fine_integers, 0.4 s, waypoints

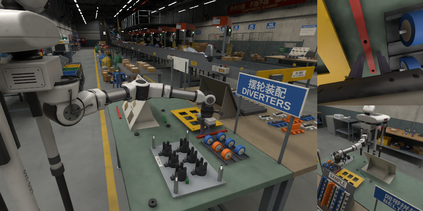R 899 100 13, -1 1 -100, 9 -100 -1, 33. Base. Camera 383 -651 534, 29 89 -36, 95 -31 -1
89851,9983,1291,-31257,-1389,90,3308,0,0,0

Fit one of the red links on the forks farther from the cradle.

89857,10011,2005,-31256,-1397,88,0,-8,4,1
